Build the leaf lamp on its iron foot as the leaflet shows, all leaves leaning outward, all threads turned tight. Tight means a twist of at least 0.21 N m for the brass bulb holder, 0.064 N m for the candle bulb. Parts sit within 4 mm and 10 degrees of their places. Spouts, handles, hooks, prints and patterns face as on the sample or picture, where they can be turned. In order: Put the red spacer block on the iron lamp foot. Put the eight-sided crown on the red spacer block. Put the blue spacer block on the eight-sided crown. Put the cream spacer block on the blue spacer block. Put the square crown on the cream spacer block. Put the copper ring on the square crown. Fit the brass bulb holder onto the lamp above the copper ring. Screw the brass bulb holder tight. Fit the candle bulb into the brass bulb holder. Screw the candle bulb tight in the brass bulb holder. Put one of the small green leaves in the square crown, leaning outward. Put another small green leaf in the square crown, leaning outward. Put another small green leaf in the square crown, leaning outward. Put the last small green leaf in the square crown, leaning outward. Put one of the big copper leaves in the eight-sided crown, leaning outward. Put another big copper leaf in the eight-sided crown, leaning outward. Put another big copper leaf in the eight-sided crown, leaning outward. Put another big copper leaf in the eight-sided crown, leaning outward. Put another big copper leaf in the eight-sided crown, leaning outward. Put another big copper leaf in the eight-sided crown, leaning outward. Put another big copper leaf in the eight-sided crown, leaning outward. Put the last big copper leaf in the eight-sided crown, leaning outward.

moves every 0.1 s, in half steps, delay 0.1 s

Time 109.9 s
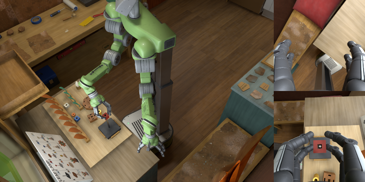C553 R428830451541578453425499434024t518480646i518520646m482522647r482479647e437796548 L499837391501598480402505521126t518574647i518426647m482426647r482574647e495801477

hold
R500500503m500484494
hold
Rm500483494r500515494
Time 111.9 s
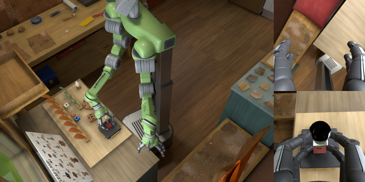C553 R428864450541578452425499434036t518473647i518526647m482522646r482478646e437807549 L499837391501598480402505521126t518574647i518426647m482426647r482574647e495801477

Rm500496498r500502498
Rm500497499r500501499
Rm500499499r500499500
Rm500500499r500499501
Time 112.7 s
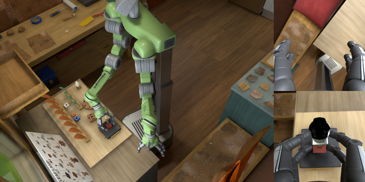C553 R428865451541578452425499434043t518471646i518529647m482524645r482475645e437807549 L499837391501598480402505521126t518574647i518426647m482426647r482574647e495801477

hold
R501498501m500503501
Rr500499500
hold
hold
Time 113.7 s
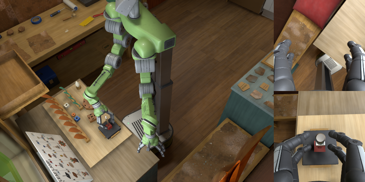C553 R427858452540578453424499434043t518471646i518529647m482529647r482471647e438805550 L499837391501598480402505521126t518574647i518426647m482426647r482574647e495801477

R447488579521500518500t500499500e503492523
R438496588528500522500e502492518
R437498589531498525500e501488516
R437502589531498525500
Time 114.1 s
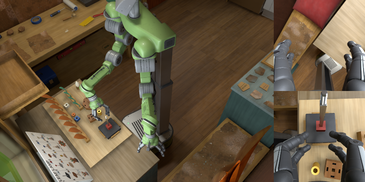C553 R416855466531587462424499435046t518469646i518531647m482531647r482469647e438803555 L499837391501598480402505521126t518574647i518426647m482426647r482574647e495800477

R438502588531500525500
R438508591533500527500
R437508589531500528500
R437510589531500528500
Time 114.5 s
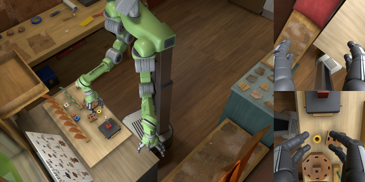C553 R403856484515597482425499434046t518469646i518531647m482531647r482469647e439801558 L499837391501598480402505521126t518574647i518426647m482426647r482574647e495800477

R437512589531500525500
R441516588530498524500
R445520581524498521500
R456524564516500513500
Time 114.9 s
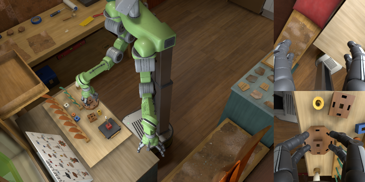C553 R390859503498600502425500434046t518469646i518531647m482531647r482469647e440802561 L499837391501598480402505521126t518574647i518426647m482426647r482574647e495800477

R469524545
R485514524503500503500
hold
hold
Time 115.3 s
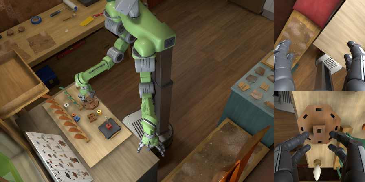C553 R383863512493599509425500434046t518469646i518531647m482531647r482469647e441804563 L499837391501598480402505521126t518574647i518426647m482426647r482574647e495800477

R501500501
hold
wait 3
R501500501
hold
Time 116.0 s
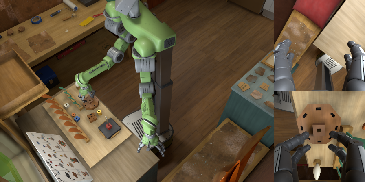C553 R383863512492599509425500434046t518469646i518531647m482531647r482469647e441804563 L499837391501598480402505521126t518574647i518426647m482426647r482574647e495800477

hold
R500500503
R500508503
R501520501
R503526503
R501522501
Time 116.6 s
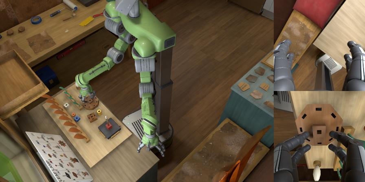C553 R383866512492599509425500434046t518469646i518531647m482531647r482469647e441805563 L499837391501598480402505521126t518574647i518426647m482426647r482574647e495800477

R501516501
hold
hold
hold
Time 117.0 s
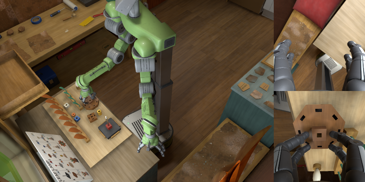C553 R383869512492599509425500434046t518469646i518531647m482531647r482469647e441806563 L499837391501598480402505521126t518574647i518426647m482426647r482574647e495800477

Rt500505500i500494500m500494500r500506500
Rt500511500i500489500m500489500r500511500
Rt500511500i500488500m500488500r500512500
Rt500507498i500490497m500489497r500511497
Rt500516494i500477491m500477491r500523491
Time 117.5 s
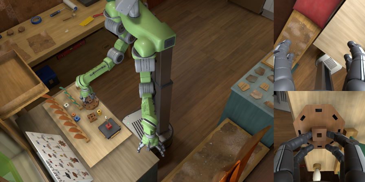C553 R383869512492599509425500434029t518478647i518523647m482521647r482479647e441806563 L499837391501598480402505521126t518574647i518426647m482426647r482574647e495800477

R500500503t500525488i500464481m500467482r500533482
R500488503t500527487i500463480m500471483r500529483
R501470501500502500500t500528487i500461480m500479488r500521488
R503442494500506500500t500527488i500463481m500481490r500519490
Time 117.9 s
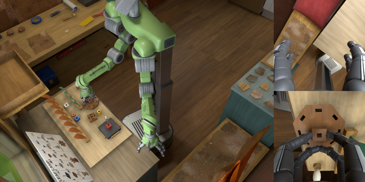C553 R383868513492599509425500434026t518480646i518521646m482505640r482495640e441806563 L499837391501598480402505521126t518574647i518426647m482426647r482574647e495800477

R504416484500508500500t500526489i500463482
R508404472500510500500t500525490i500464483m500482491r500518491
R514402458499512499500t500523490i500466484m500484492r500516492e480466469
R520406443499512499500t500521491i500469486m500487493r500514493e477468461 Le500504500
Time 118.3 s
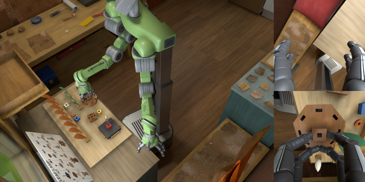C553 R384851508492599510421500438026t518480646i518521646m482505641r482495641e439799561 L499837391501598480402505521126t518574647i518426647m482426647r482574647e495800477

R524414433500510500500t500519493i500472489m500490495r500510495e477466452 Le500504500
R529422425500508500500t500517494i500475490m500492496r500508496e480462446 Le500504500
R535432422499506499500t500515494i500477491m500494497r500506497
R543438419499504499500t500514495i500478492m500496498r500504498
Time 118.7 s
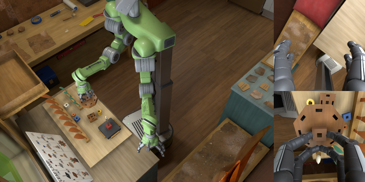C553 R389835494493599510417500444026t518480646i518522646m482505641r482494641e435793552 L499837391501598480402506521126t518574647i518426647m482426647r482574647e495801477

R551446421t500513495i500480493m500497499r500503499
R556452421t500512496i500481494m500498500e500458443 Le500502500
R562458420i500482494r500502500
R569464422500496500500m500498499
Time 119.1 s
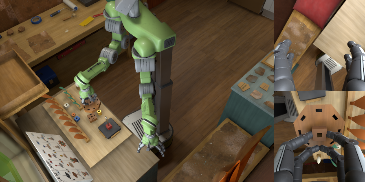C553 R399824477493599510417500445027t518479646i518522647m482506642r482493642e434783540 L499837391501598480402505521126t518574647i518426647m482426647r482574647e495801477

R573472426500490500500t500511496i500483494m500499499r500501499
R576480432499484499500t500510497i500485495m500501500r500499500
R577492439497482500500t500509497i500486495m500502500
R568504452497484500500m500501500
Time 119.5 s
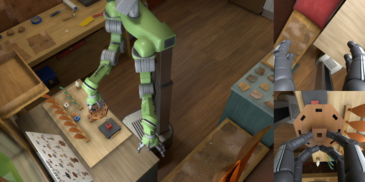C553 R414820461492599511421501438027t518479647i518522647m482507642r482492642e437776529 L499837391501598480402505521126t518574647i518426647m482426647r482574647e495801477

R552516470499488499500
R530516487t500511496i500484495m500499500r500501500
R513508499m500498499r500502499
Ri500483494
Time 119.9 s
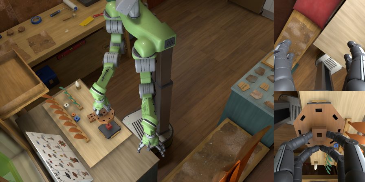C553 R423822455492599510426500433027t518479647i518522647m482508642r482492642e441776524 L500837391501598480402505521126t518574647i518426647m482426647r482574647e495801477

hold
R500498503i500484495m500499500r500501500
R501502501
R501506501
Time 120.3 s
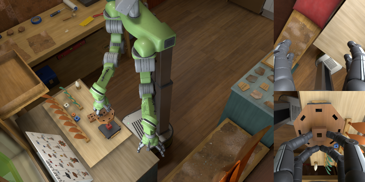C553 R423823455492599510426500433027t518479647i518522647m482507642r482493642e441776524 L499837391501598480402505521126t518574647i518426647m482426647r482574647e495801477

R503512503
R501514504
R501516504t500510497i500485495m500499500r500499500
R500518503497500500500m500501500
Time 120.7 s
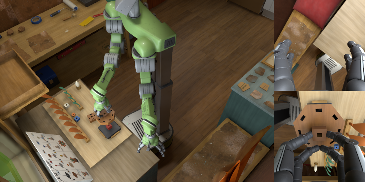C553 R423826455492599510426500433027t518479647i518522647m482507642r482493642e441778524 L499837391501598480402505521126t518574647i518426647m482426647r482574647e495801477

R500518503
R500518503i500486495
R501514504
hold
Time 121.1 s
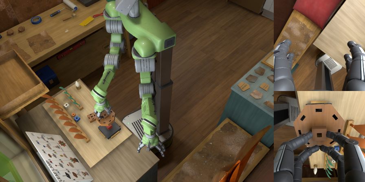C553 R423830455492599509426500433027t518479647i518522647m482508642r482492642e441781525 L499837391501598480402505521126t518574647i518426647m482426647r482574647e495801477

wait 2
Ri500485495m500499500r500501500
hold
R501496504
hold
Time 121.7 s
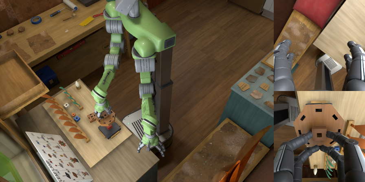C553 R423830455492599509426500433027t518479647i518522647m482508642r482492643e441782525 L499837391501598480402505521126t518574647i518426647m482426647r482574647e495801477

hold
Rt500509497i500487496m500501501r500499501
Rr500498501
R500500503
R501518501i500488496m500501500
R501540501t500508497m500501500r500498500
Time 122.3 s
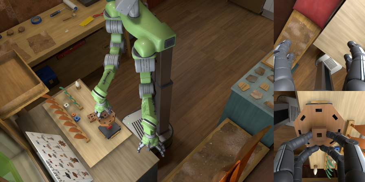C553 R423831455492599509426500433027t518479647i518522647m482509643r482491643e441782525 L499837391501598480402505521126t518574647i518426647m482426647r482574647e495801477

R503558503i500489497
R503568503t500509497i500488496r500500499
R503574503t500511496i500485495m500498499r500503499
R501572501t500513496i500482494m500495498r500506498
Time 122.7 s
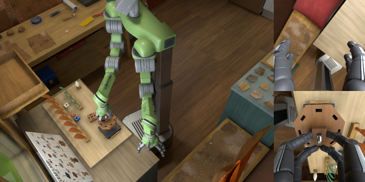C553 R424844455492599509426500433027t518479647i518522647m482510643r482490643e441787525 L499837391501598480402505521126t518574647i518426647m482426647r482574647e495801477

R501556501t500514495i500481493m500494497r500506498
R501540501t500513495
R503520503t500511496i500483494m500498499r500501499
R501506501i500484495m500500501r500499500
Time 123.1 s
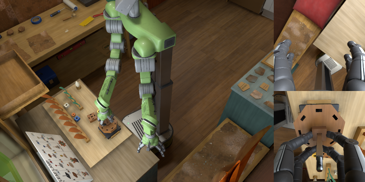C553 R423855455492599509426500433027t518479647i518522647m482507642r482493642e441793526 L499837391501598480402505521126t518574647i518426647m482426647r482574647e495801477

Rt500510496i500485495
Rm500501500
Rt500509497
Rt500510497m500500499
Rt500513495i500481493m500496498r500504498
R501498504500498500500m500495498
R501498504501498501500t500510497i500485495m500497499r500503499
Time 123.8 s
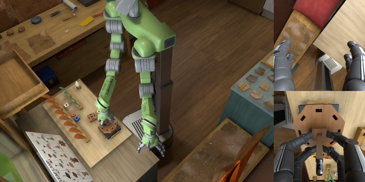C553 R423855455492599509426500433027t518479646i518522647m482507642r482493642e441794526 L499837391501598480402505521126t518574647i518426647m482426647r482574647e495801477

R500498506t500503499i500495499m500499500r500501500
Rt500499500i500501500m500502500r500499500
Rt500499500m500503500r500498500
Rt500498500i500502500m500503500r500497500
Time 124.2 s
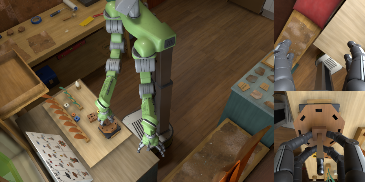C553 R423855455491599509426500433030t518478647i518523647m482508642r482492642e442794526 L500837391501598480402505521126t518574647i518426647m482426647r482574647e495801477

Rt500498500i500502500m500503501r500497501
Rt500498500
Rt500499500m500505501r500495501
R501500501499500499500t500501500i500498500m500509503r500491503
Rm500510503r500490503
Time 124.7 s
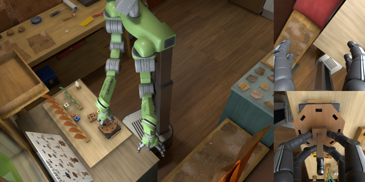C553 R423855455491599509426500433034t518475647i518525647m482512643r482488643e442794526 L499837391501598480402505521126t518574647i518426647m482426647r482574647e495801477

R500498503499500499500m500508503r500492503
R500498503m500505502r500495502
Rm500503501r500497501
hold
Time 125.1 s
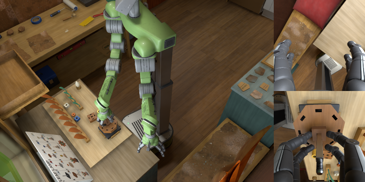C553 R423855455492599508426500433031t518476647i518524647m482522647r482478647e441794526 L499837391501598480402505521126t518574647i518426647m482426647r482574647e495801477

hold
hold
R500498500501500501500
hold
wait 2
